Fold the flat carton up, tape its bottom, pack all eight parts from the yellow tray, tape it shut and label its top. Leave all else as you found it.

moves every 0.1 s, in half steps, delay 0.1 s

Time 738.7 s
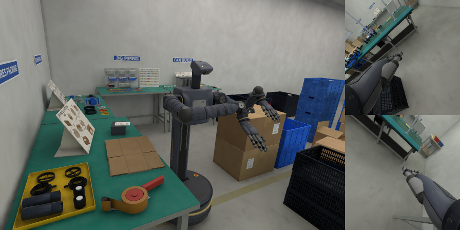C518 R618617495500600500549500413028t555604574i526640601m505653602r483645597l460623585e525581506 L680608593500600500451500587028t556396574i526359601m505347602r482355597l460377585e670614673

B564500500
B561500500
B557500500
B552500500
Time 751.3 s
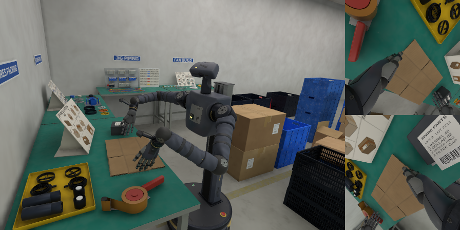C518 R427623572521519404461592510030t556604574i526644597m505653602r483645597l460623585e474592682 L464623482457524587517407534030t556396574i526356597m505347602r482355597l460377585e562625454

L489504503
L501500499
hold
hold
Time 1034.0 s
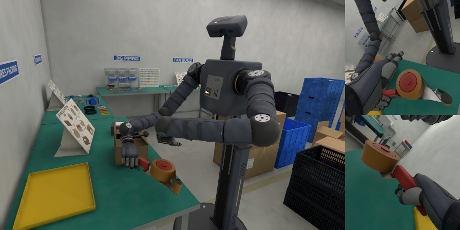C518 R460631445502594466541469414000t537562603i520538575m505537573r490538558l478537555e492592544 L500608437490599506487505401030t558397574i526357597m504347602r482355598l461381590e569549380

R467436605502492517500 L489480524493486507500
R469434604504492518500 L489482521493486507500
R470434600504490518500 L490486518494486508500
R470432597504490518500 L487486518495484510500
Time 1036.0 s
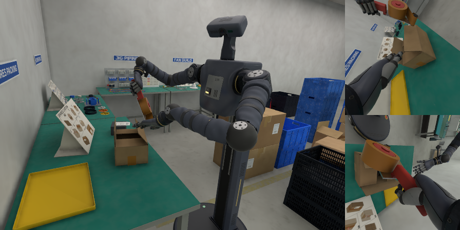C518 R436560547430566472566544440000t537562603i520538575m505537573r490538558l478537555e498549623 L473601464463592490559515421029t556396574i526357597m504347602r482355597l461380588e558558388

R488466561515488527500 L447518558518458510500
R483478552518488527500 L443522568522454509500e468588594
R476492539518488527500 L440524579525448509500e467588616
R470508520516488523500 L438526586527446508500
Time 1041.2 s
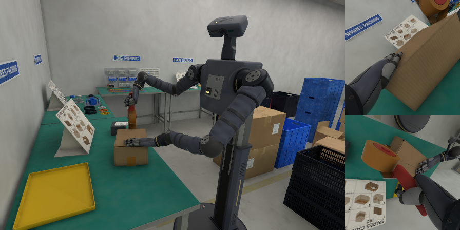C518 R424581554414541472550575457000t538562603i520538575m505537573r490538558l478537555e509567621 L460639502457590509588544483031t555396574i526356596m504345600r482354596l460378585e544587427

R500500483490504495500 Lm501504504r501506506
R500500486489504494500 Lt502502502m501504504r501506506
Lm501504504r500505504
R499496490 Li500506507r500503503
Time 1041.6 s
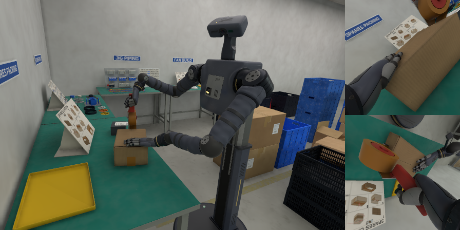C518 R424582551413541471550572452000t538562603i520538575m505537573r490538558l478537555e510569619 L460639502456589509588545483030t555396575i526356596m504346601r482355597l460378585e544587427

R500484486 Lt503503502m501504505
R500472483497502497500 Lr500504504
R500468483497502497500 Lt502502502i500505505r500504504
R499468484497502497500 Lt501502502
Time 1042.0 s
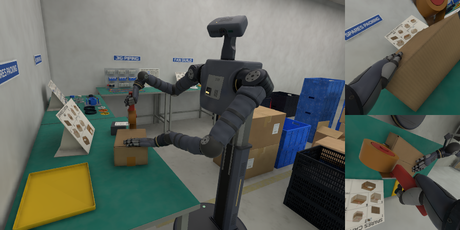C518 R424578550413541472550574454000t538562603i520538575m505537573r490538558l478537555e507567620 L459639501456589509588545483031t556396575i527356597m505346601r483355596l460378585e544587426

R500466486t496511494 Li499505505m499505505r500504505
R500468486496504496500 Lt501502502i499507507m499505506
R499480487 Lt501502502r499504505
R499492490494502497500
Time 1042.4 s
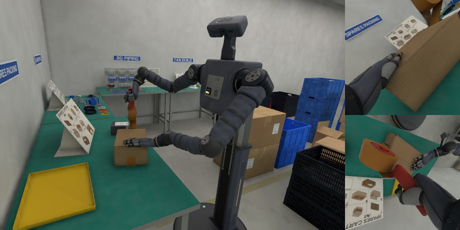C518 R424572548413542473549575456000t537562604i520538575m505537573r490538558l478537555e503562620 L459639501456589509588545483030t555396575i527356597m505346601r483355597l460378585e544587426

hold
Ri501507477 Lt502502502i498506507
R499498493 Lt503502502
R500492486494502497500 Lm498504505
R502486476500502497500 Lt502501501i498506506
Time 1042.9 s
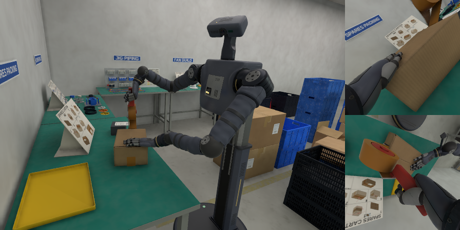C518 R425572548413542473550575457000t537562604i520538575m505537573r490538558l478537555e502561620 L459639501456589509588545483030t554396575i527356597m505346601r483355597l460378585e545587426

R502486465508502500500e469482491 Lm499504504r499505505
R504490458516500502500e459482483 Lt503502501m499505505
R504494455518500502500t496512493e457490478 Lt504502501
R504498458517500503500 Li499507507
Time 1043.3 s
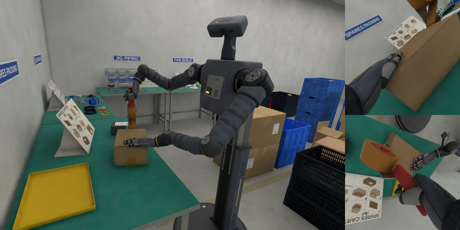C518 R426569542412542477548580465000t537562604i520538575m505537573r490538558l478537555e496556618 L460639501456589509588545483030t554396574i526356597m504346601r482355597l460378585e545587426

R503502462516500502500 Lt503502501m499506505
R504506463516498502500 Lt503502501m499506506
R504508460516498502500
R505510459516500502500 Lt502502502m499506507r499505506
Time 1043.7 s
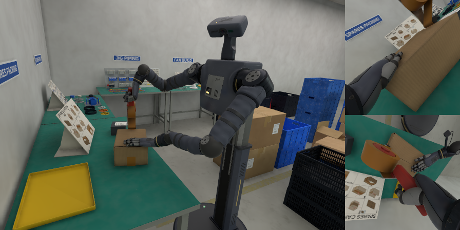C518 R427569534411542481545586476000t537562604i520538575m505537573r490538558l478537555e487558610 L459639501456589509588545483030t555396574i527357597m504346601r482355597l460378585e544587426

R505508459510500502500
R505508459504500502500t497512493
R506510453503500503500 Lt501501501
R507510446504500502500 Lr499505505
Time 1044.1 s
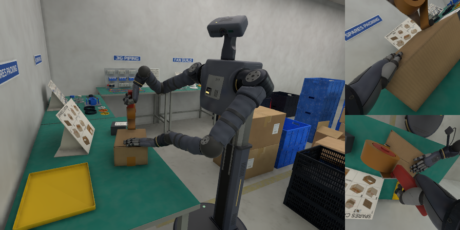C518 R429571525410541484543588482000t537562604i520538575m505537573r490538558l478537555e481563600 L459639501456589509588545483030t555396575i527357597m504346601r482355597l460378585e544587426

R507510438503500500500i502507477 Li499506507
R508510435503500500500
R508510435503500500500 Lt501501501
R507510441503500500500
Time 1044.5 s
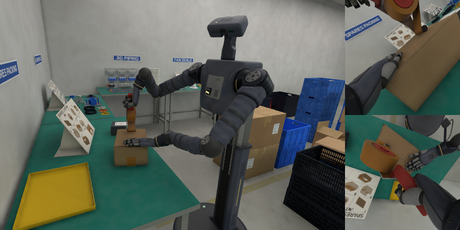C518 R431572512410541486542590487000t538562604i520538575m505537573r490538558l478537555e475566586 L459639501456589509588545483030t555396574i527356597m504346601r482355597l460378585e544587426

R504508463e494514462 Li499506506
Lt500501501m499507507
R496504498
hold
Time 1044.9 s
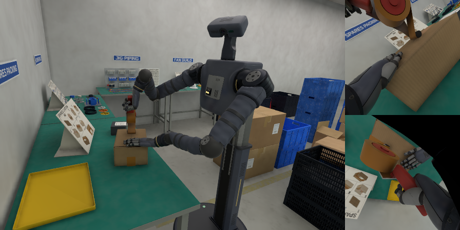C518 R433573504410541487542590489000t538562604i520538575m505537573r490538558l478537555e473568576 L459639501456589509588545483030t555396574i527356597m504346601r482355597l460378585e544587426

L504528493
L502510496499498496500e494496500
L508490500499500499500t500501502e495492491
L544482508497502491500t500500501m499506507e503492480
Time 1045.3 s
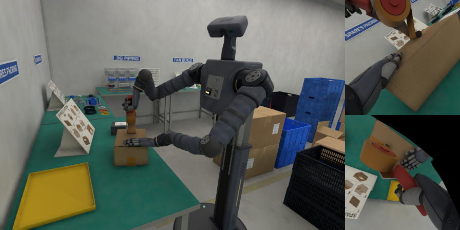C518 R433573504410541487543590489000t538562604i520538575m505537573r490538558l478537555e472568576 L459639501456589509587545483029t554396575i527357598m504347602r482356598l460378585e544586426

R499502501 L583480515496506484500t501499500m500503504r500501501e512494472
Rt496512492 L601480520496508482500i501500500m501502503r501497497e515496472
L594482518496506482500i501496496r501496496e512496481
L555498511496504484500t500499499i501495495m501496495
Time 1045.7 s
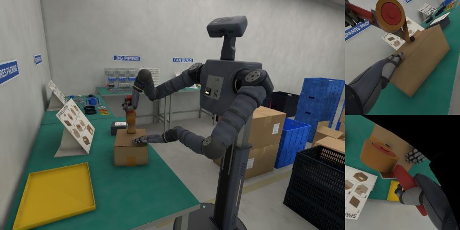C518 R432573504410542488543590490000t538562604i520538575m505537573r490538558l478537555e472568576 L472635503462592509590539479025t556397575i526362603m503352608r481359602l460378585e546585420

L514516506498502486500i500496496m500494493
L496526501498500486500m500495494r500499499
L494524500497500489500t501500500m501499499
L496522498499500490500i501500500
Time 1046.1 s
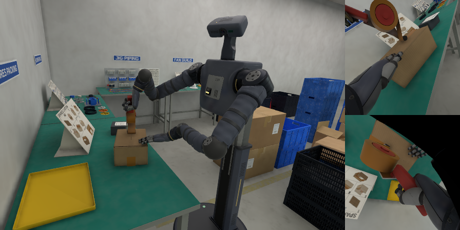C518 R433573504410541487543590489000t537563603i520538575m505537573r490538558l478537555e472568576 L482636506473596508593528476031t556396574i527355596m504344599r482354596l460378585e546585420

Rt497511494 Lm501503504r500502502
Lt499500500m501505506
Li500502503m501506507r500504504
R495504494 Li500503503m501507508r500504505
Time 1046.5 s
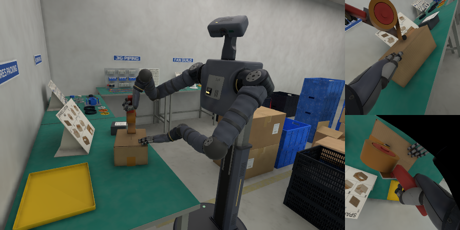C518 R433573504410541487542590489000t538563603i520538575m505537573r490538558l478537555e473568577 L483636506473596508593528477033t556396574i527354593m504342597r482352593l460377585e547585421

R502510465501500501500e485488476 Li500503504
R509514431506500503500e472474447 Li500503504
R511514415507502502500e472474430 Li500505505r501505506
R511516413507500502500e475470427 Li500504504m502507508r501506507
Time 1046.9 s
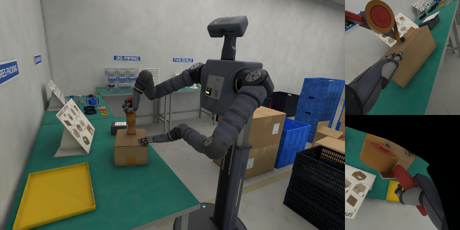C518 R434574497409541489541591493000t538562603i520538575m505537573r490538558l478537555e469565570 L482636506472596508593529477033t556396574i527354594m504343597r482353594l460377585e547586420

R512516417507500502500e484478425 Li500504504r501506507
R512516420506500503500 Li500506506m501507508r500507507
R511516418504500502500 Lm501507508r500507508
R512516417506500500500 Lm501507508
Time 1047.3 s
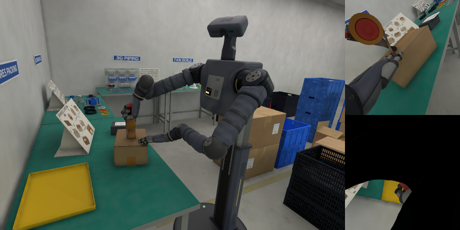C518 R438577478409540493540592500000t538562603i520538575m505537573r490538558l478537555e465560551 L482636506472596508593529477032t556396574i527355595m504344598r482354596l460377585e547585421

R512518417507500502500t496511493 Li500504504m501507509
R514518418506500503500e511476424 Lm501508509r500507507
R512516420504498502500e506456428 Lm501509510r500507507
R511516424506498500500t496511494e511450430
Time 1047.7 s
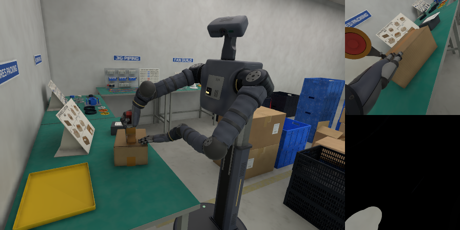C518 R441581460408539497539592508000t537563603i520538575m505537573r490538558l478537555e468556531 L482636506472596508593529477031t556396574i527356596m504345600r482354597l460377585e547585421

R508520435511500500500e520458428 Li499503504m501510510r500507507
R506524448516500499500e529476434
R504524460516498499500e530484441 Lm501510510r500507508
R505526470517498498500e530482450 Li499504505m501510511
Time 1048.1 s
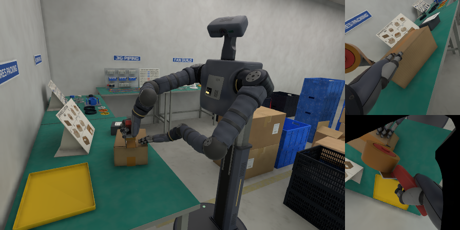C518 R444585445408539501538591518000t537563603i520538575m505537573r490538558l478537555e473548514 L482636506471595508593530477030t556396574i527357596m504346600r482355597l460377585e546586421

R502532484513500499500e522486462 Li499505506
R497538497510498499500e512492481
R494524508511496500500e505494490 Lm502510511r501506507
R495510513516494502500e503494494 Lr501506506
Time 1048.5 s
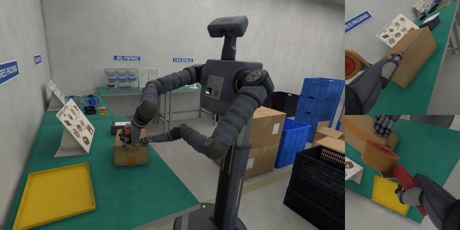C518 R445592441408538503538589526000t537563603i520538575m505537573r490538558l478537555e478545506 L482636506471595508593530477030t556396574i527357597m504346601r482355598l460377585e546585421

R497512508 Li500504504m502509510r501507507
R496522507510498499500t497511493 Lm501511511
R496530507 Li499504504m501512512r500506506
R496530507507498499500
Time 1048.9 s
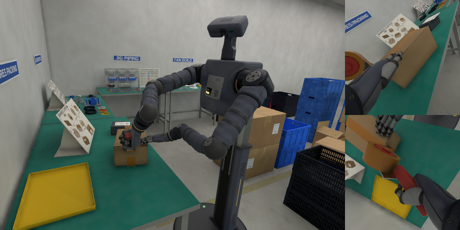C518 R445596441407537503536588530000t538563603i520538575m505536572r490538558l478537555e478546505 L482636506471595508592530476030t556396574i527357597m505346601r483355598l460377585e546585421

R495528510m502505478 Lm501511510
R495524510506498500500 Li498503504r499505505
R492500524496498498500 Li498503503m500510509
R489472538485498495500 Lm500511510
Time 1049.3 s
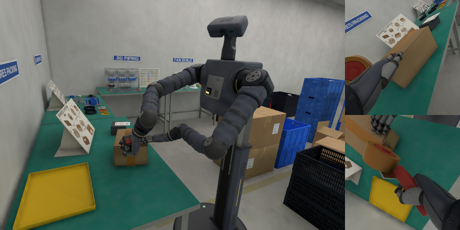C518 R445602441407537503536588530000t538563603i520538575m506536572r490538558l478537555e479549505 L482636506471595508592530476030t556396574i527357597m505346601r483356598l460377585e546585421

R487460548479500492500t496511494 Lm500511511
R487460551479500492500 Li498503504m500512511
R487462551480500494500
R487468548482500495500 Lm501512512
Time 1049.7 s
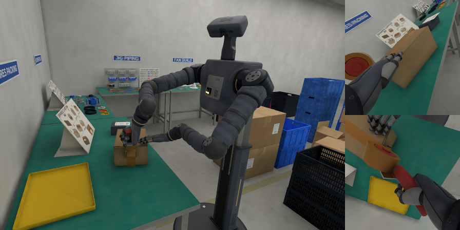C518 R443595449409541495541591511000t538563603i520538575m506536572r490538558l478537555e468547522 L482636506472596508592530476030t556396574i526357597m504346601r482355598l460377585e546585420

R491482534492500497500 Li499503503
R494494514m501505478
R500498486 Li499502503
R505494462i501507477 L502520496i499503503
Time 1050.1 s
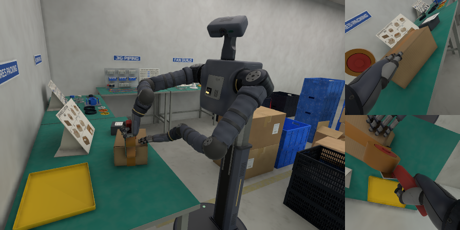C518 R442590454410543491543590499000t538563603i520538575m506536572r490538558l478537555e464547532 L482636506472595508592530476030t556396574i526357597m504346601r482355598l460377585e546585420

R507480452508500500500 L506508497497500489500i499502503m501512513
R507468458507502499500 L509492497497500494500i499504504
R505444473t495511494 L513480499500500497500i500502502e493490493
R505420487506500500500 L513470502500498500500i501499498m501510509r500502502
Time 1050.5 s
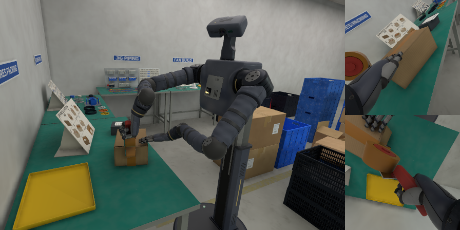C518 R443587446410543493543590502000t538563603i520538575m505536572r490538558l478537555e468545522 L482634506471596508592530476028t556396574i526358599m504349605r482358601l460377585e547585420

R506408495 L511464503500500503500i501496496m500505504r500496496
R506414497 L511466503500500506500i501496495m500497497r500495495
R501448499 L506480500i501497496m499492493
Li500498497m499491491
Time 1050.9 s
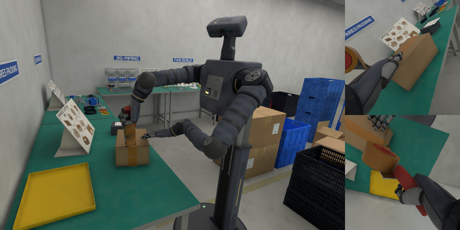C518 R444570444410542493542591503000t538563603i520538575m505536572r490538558l478537555e468535519 L485628506469595508592532476023t556396574i526359600m505358613r482358600l460377585e546584418

Lm499493493
Lm500496495
R501498501
Rt496511493
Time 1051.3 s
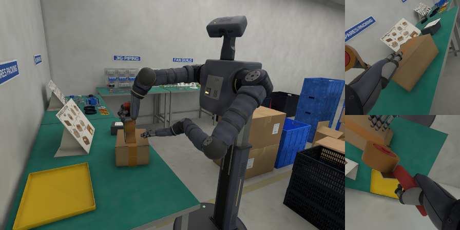C518 R444567443410542493542591503000t538563603i520538575m505536572r490538558l478537555e468534518 L485627506469595508592532477030t556396574i526356597m504347603r482356598l460377585e546584418

R503496500i502507477 L503498500
L503498500
hold
R503498503504500499500 L501500501
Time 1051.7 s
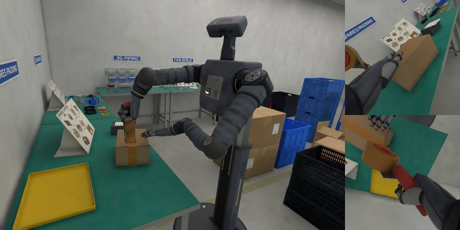C518 R444566443410542493542591503000t538563603i520538575m505536572r490538558l478537555e468534518 L485626506468595508592532477030t556396574i526356596m504347602r482356598l460377585e546584418

hold
R503498500
Rt497511494e499484501
Re496466504
Rm502505478e494450505
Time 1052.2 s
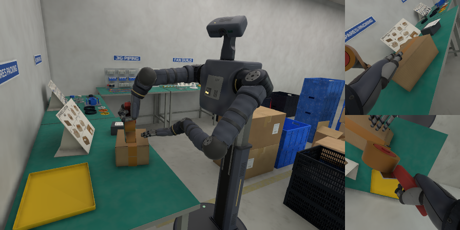C518 R444566443410542494542591503000t538563603i520538575m505536572r490538558l478537555e468533518 L485626506469595508592532477030t556396574i526356596m504347602r482356598l460377585e546584418

Re496432507
R498502504501500499500e493418513 L504494496e500498500
R485514514492504500500e484424532 L516474482500498497500e501486480
R471522525482512498500e480492546 L528454465500496492500e502476465
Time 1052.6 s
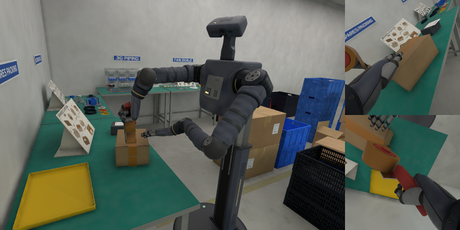C518 R444567443410542493542591503000t538563603i520538575m506536572r490538558l478537555e467526519 L485626506469595508592532477030t556396574i526356596m504347602r482356598l460377585e546584418

R471532522478514494500e480526546 L531446451497496489500e506470453
R470528520475518496500e483526546 L530446439497496489500e511464445
R474528519473522495500e486528543 L530448430499494487500e517458440
R481528515472524494500m501505478e489530541 L531448422498494486500e524452436
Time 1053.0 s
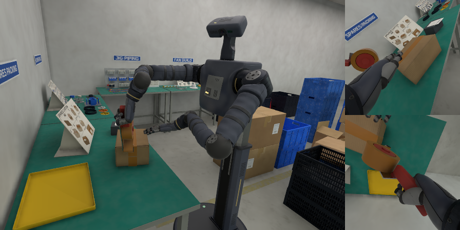C518 R437573448410542495542589481000t538563603i520538575m506536572r490538558l478537555e463528529 L492615495475597506594526479030t556396574i526356596m504347602r482356598l460377585e548577408

R485528514470526495500e492530538 L528448413498494486500e532444432
R487528515469530493500e495532535 L525450410498494486500e540440432
R488528514469534491500t495511493e496534534 L521452409498494486500e547436436
R494532514466536491500e498536532 L518454409498494486500e553432439
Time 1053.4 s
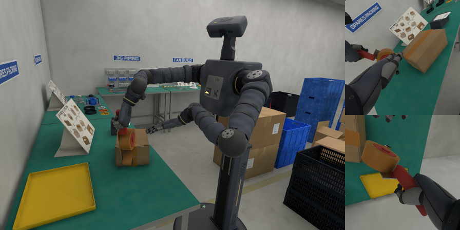C518 R433580452411546503539578452000t538563603i520538575m505536572r490538558l478537555e461535537 L498604477485599504597516484030t556396574i526356596m504347602r482356598l460377585e555566393

R501534513465538489500e500540533 L517456410496494484500e554434446
R505534514464540488500e503544530 L514458413496494484500e555434453
R511538514462544489500t496511494e506546530 L508462418498494486500
R518542513462546489500e511550526 L505464424498494486500
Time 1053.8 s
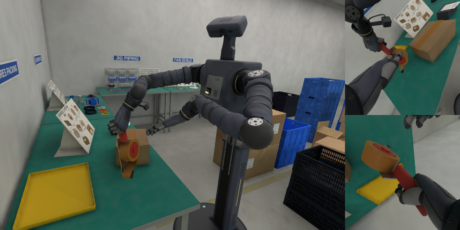C518 R432588455418555514525558422000t538563602i520538575m505536572r490538558l478537555e461545544 L502594456496600502599505488030t556396574i526356596m504347602r482356598l460377585e568551381

R522544512461548488500e515554522 L501466431499494487500
R529546511461552488500e519560518 L496470440499494487500
R538550508461554488500e524564513 L493474455497496489500
R545550504458554487500e529568508 L490478466497496489500
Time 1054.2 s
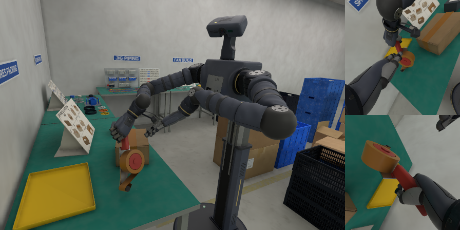C518 R437598458428566523500534406000t538563603i520538575m505536572r490538558l478537555e464557548 L503587442504600501600496492030t556396574i526356596m504347602r482356598l460377585e577541376

R551552501456556489500e538572503 L485484481497494489500
R558556497456558489500e547574494 L483488494497496491500
R564558492456560489500e554574485 L490492501499498496500
R570558486456560492500e563576476 L499498501
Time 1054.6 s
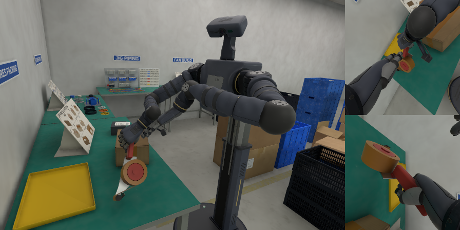C518 R449612459448581527456502410000t538563603i520537575m505536572r490538558l478537555e473573548 L500583436514599500599486496030t556396574i526356596m504347602r482356598l460377585e574538376

R576558481458562493500e565566466
R580558474458562493500e571558455
R580556466456562494500e584556449
R577554463458562496500e591550445
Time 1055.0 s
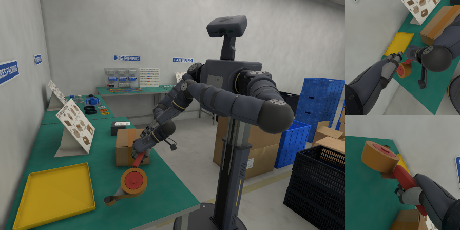C518 R466626455464591521420481444000t538563603i520537575m505536572r490538558l478537555e488588539 L500582436514599500599486496030t556396574i526356596m504347602r482356598l460377585e573537376

R569544462462556497500e578530443
R558536465467546500500e554510446
R542532474476534501500e529498458
R526532484484522501500t497511493e515494472
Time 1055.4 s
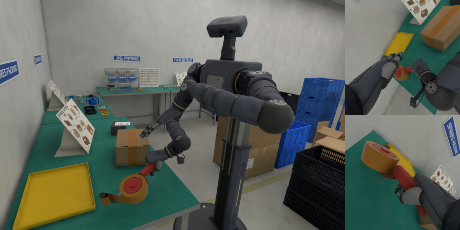C518 R481637446473596508404474488000t538563603i520537575m505536572r490538558l478537555e505595525 L500582436514599500599486496030t556396574i526356596m504347602r482356598l460377585e573538376

R512532492490510501500e500492486
R503530497e493492496
R500526500e496496501
R501522501t496511494e503502503
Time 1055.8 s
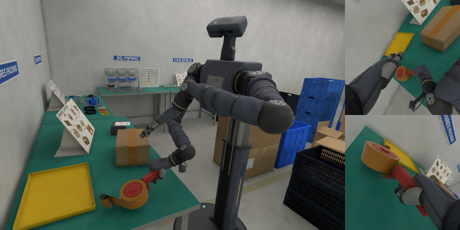C518 R485645444473596505404473500000t538563603i520537575m505536572r490538558l478537555e506593520 L500582436514599500599486496030t556396574i526356596m504347602r482356598l460377585e573538376

R501516501e504504504
R500508500m502505478e501502504
R500504500496500501500e500502506
Re500502506
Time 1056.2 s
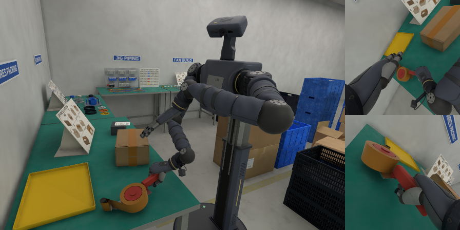C518 R485649444473596505404473500000t538563603i520537575m505536572r490538558l478537555e507593520 L500582436514599500599486496030t556396574i526356596m504347602r482356598l460377585e573538376

R501498501497500500500
hold
R500498500497500500500
hold
R500500500t498502499i501504491m500502494
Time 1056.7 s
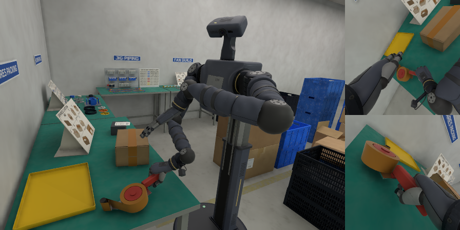C518 R485650444473596503404473500000t538563603i520537575m506536572r490538558l478537555e507593520 L500583436514599500599486496030t556396574i526356596m504347602r482356598l460377585e573538376

Rt499495505i500499504m500501499r500499502
Rt496479516i501507532m500506521r500495513l501497507
R501498501t484448522i502537549m499533545r498512549l501499530
Rt480440514i505563540m499554547r497543561l498525550
